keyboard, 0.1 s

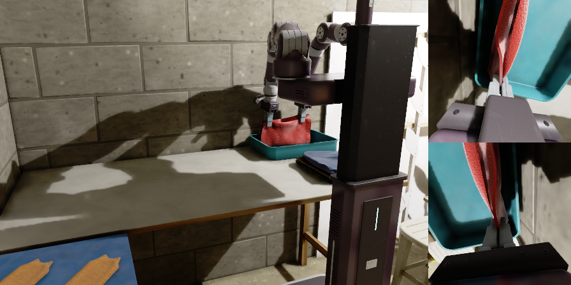R 461 398 1877, -4 99 10, -33 -10 94, 8. L 273 402 1803, -3 100 9, 33 9 -94, 8. Base. Camera 1342, 0 27 96, 100 2 0

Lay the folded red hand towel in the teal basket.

R> d3 f7 s6 k1 x3 L> d2 f7 s6 k1 x3
